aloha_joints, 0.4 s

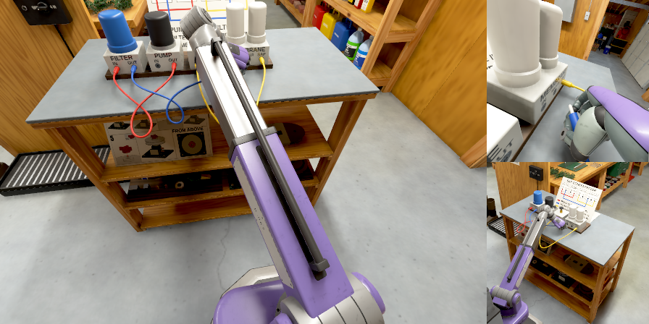R joints -16 113 220 -42 -99 102, 763 62 886, 41 0 -91, -1 -100 -1, 0, tips 18 42 103, 20 52 102, 7 32 70, -8 28 64, -17 31 56. Torso joints 285. Base. Camera 33 159 1261, 64 -11 -76, -16 -99 0
[-0.272, 1.981, 0.220, -0.737, -1.730, 1.782, 0.00, 0.018, 0.042, 0.103, 0.020, 0.052, 0.102, 0.007, 0.032, 0.070, -0.008, 0.028, 0.064, -0.017, 0.031, 0.056, 0.285, 0.000, 0.000, 0.000]

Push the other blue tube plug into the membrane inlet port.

[-0.272, 1.975, 0.219, -0.737, -1.727, 1.785, 0.00, 0.018, 0.045, 0.101, 0.021, 0.048, 0.099, 0.007, 0.033, 0.069, -0.008, 0.029, 0.062, -0.017, 0.031, 0.057, 0.289, 0.000, 0.000, 0.000]
